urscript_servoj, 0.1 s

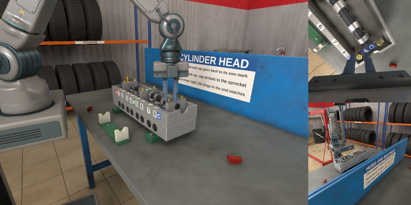R joints 32 30 7 105 -5 45 -90, 507 -222 967, 1 0 -100, 92 -38 1, 21. Torso joints 544. Base. Camera 202 -711 1156, 42 84 -34, 89 -45 -1
servoj([0.5588, 0.5153, 0.1263, 1.8294, -0.0877, 0.7931, -1.5655])
rq_move(206)
set_torso([0.544])
set_base([0.000, 0.000, 0.0000])

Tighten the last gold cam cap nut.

servoj([0.6645, 0.5253, 0.2605, 1.8294, -0.1751, 0.8009, -2.0175])
set_base([0.000, 0.000, -0.0004])
